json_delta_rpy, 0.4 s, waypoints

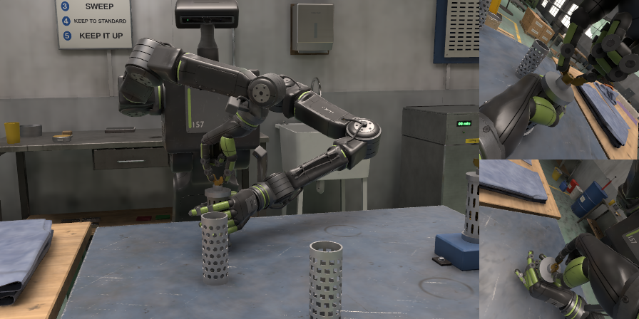R 454 -58 171, -4 -5 -100, -70 -71 6, 9, tips 11 29 124, 16 62 126, 7 43 75, -10 40 66, -21 39 59. L 443 -102 88, -17 -96 -21, -98 18 0, 0, tips 22 -46 117, 25 -77 128, 5 -42 104, -12 -53 116, -28 -104 102. Base. Camera 1477 -244 394, -96 22 -18, 23 97 -1

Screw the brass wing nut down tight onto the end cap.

{"right": {"position": {"x": 0.2, "y": 0.1, "z": 0.2}, "rotation": {"roll": 0.0, "pitch": 0.0, "yaw": 2.8}, "grip": 0.00, "thumb": {"thumb_x": 12.2, "thumb_y": 7.0, "thumb_z": -0.9}, "index": {"index_x": -2.0, "index_y": -0.7, "index_z": -0.3}, "middle": {"middle_x": -0.1, "middle_y": 0.2, "middle_z": -0.8}, "ring": {"ring_x": -0.1, "ring_y": 0.0, "ring_z": 0.1}, "little": {"little_x": 0.6, "little_y": 0.0, "little_z": -0.3}}, "left": {"position": {"x": 0.0, "y": 0.8, "z": -5.1}, "rotation": {"roll": -0.1, "pitch": 0.8, "yaw": 0.2}, "thumb": {"thumb_x": -0.5, "thumb_y": -11.2, "thumb_z": -5.3}, "index": {"index_x": -0.4, "index_y": 2.8, "index_z": 0.0}, "middle": {"middle_x": 0.1, "middle_y": 2.4, "middle_z": -2.7}, "ring": {"ring_x": 0.1, "ring_y": 2.1, "ring_z": -0.4}, "little": {"little_x": 0.2, "little_y": 0.0, "little_z": 0.0}}, "base": {"forward": 0.2, "left": 0.0, "turn_left": 0.0}}
